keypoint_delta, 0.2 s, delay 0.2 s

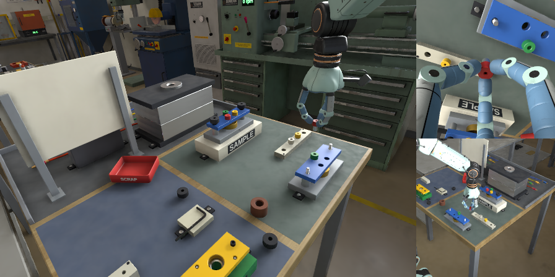R 275 320 606, 0 100 0, -80 0 -60, 14, tips 0 -15 146, 12 7 146, -14 7 146. Base. Camera 1303, -4 51 86, 100 8 0

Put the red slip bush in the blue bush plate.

R485517417488500492513500506t500507496i489494494m512495494
